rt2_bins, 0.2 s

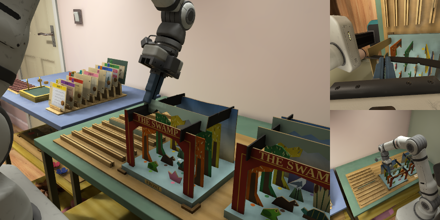R 473 84 196, -48 -1 -88, 88 3 -48, 3. Base. Camera 21 -421 411, 67 66 -34, 70 -71 -1

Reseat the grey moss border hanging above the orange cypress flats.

0 127 128 127 127 112 130 247 128 128 128
